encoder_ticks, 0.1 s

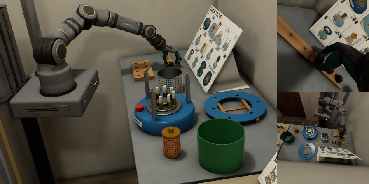R joints -77 73 -48 68 40 26 21, 483 432 26, 0 0 -100, 96 26 0, 31, tips 13 18 104, 20 61 106, 5 61 105. Torso joints 567. Base. Camera 613 -1189 734, -17 87 -46, 99 14 -10
1169,2875,1497,2818,2506,2345,2285,31,13,18,104,20,61,106,5,61,105,567,0,0,2048

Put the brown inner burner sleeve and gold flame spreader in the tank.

1168,2863,1494,2823,2502,2352,2282,31,13,17,104,20,61,105,5,61,105,567,0,0,2048
